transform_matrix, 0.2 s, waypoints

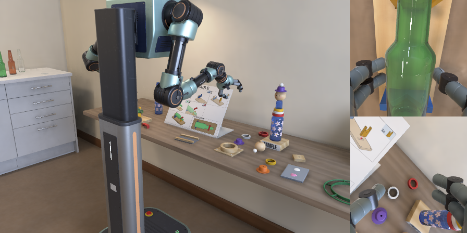R 478 -218 273, 78 4 -62, 49 -65 58, 64, tips 0 -41 146, 12 40 147, -12 40 146. L 344 521 78, 0 0 -100, -100 1 0, 60, tips 0 40 145, 12 -37 146, -12 -37 147. Base. Camera -830 -1012 605, 70 65 -30, 68 -73 0
right matrix: 0.386 0.491 0.781 0.478 0.757 -0.652 0.036 -0.218 0.527 0.578 -0.623 0.273; gripper: 0.064; thumb: 0.000 -0.041 0.146; index: 0.012 0.040 0.147; middle: -0.012 0.040 0.146
left matrix: -0.009 -1.000 0.003 0.344 -1.000 0.009 -0.003 0.521 0.003 -0.003 -1.000 0.078; gripper: 0.060; thumb: 0.000 0.040 0.145; index: 0.012 -0.037 0.146; middle: -0.012 -0.037 0.147
base: 0.000 0.000 0.000

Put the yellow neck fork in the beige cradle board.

right matrix: 0.386 0.489 0.782 0.477 0.758 -0.651 0.033 -0.218 0.525 0.580 -0.622 0.274
left matrix: -0.009 -1.000 0.005 0.345 -1.000 0.009 0.000 0.521 0.000 -0.005 -1.000 0.078; gripper: 0.075; thumb: 0.000 0.048 0.145; index: 0.012 -0.047 0.146; middle: -0.012 -0.047 0.147
base: 0.000 -0.001 -0.001
